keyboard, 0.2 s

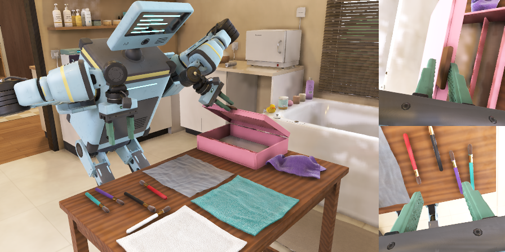R -225 346 951, 0 100 0, -72 0 -69, 59. L 155 337 1289, 77 63 15, -50 72 -47, 20. Base. Camera 1287, -1 31 95, 100 3 0

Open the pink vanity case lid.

L> d13 r21 w13 k3 j3 x1
